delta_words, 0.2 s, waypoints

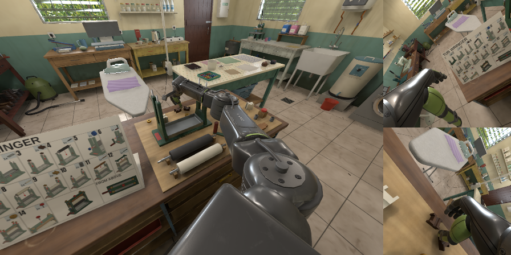R -91 464 744, 24 95 19, -64 0 77, 43, tips 15 18 125, 21 76 126, 4 76 125, -13 77 121, -27 79 109. L -463 183 -94, -1 100 1, 53 1 -85, 96, tips 15 12 123, 21 -106 124, 4 -106 125, -13 -107 122, -28 -104 102. Base. Head -47 42. Camera 527, 0 67 74, 100 0 0

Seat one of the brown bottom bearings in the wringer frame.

R left 1 down 17 close 1i500500500m500500500r500500500l500500500 L right 0 B500500500 E501500
